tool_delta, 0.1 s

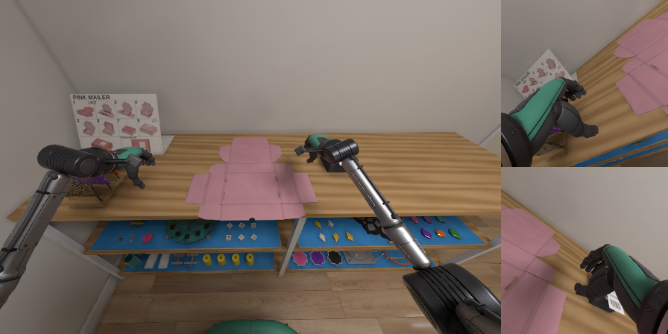R 231 410 530, 1 93 37, 2 -37 93, 33, tips 15 22 124, 21 70 126, 4 70 125, -12 70 122, -27 73 109. L -336 375 387, -1 98 20, 3 20 -98, 73, tips 15 -3 124, 21 -91 125, 4 -91 125, -12 -92 122, -27 -89 109. Base. Head 0 37. Camera 546, 0 67 74, 100 0 0

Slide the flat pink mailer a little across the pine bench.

R498511515498500501496t500503500i500497500m500497500r500498500l500498500 L529455519508499499501t500501501i500500500m500500500r500500500l499497498 B500500500 E500500
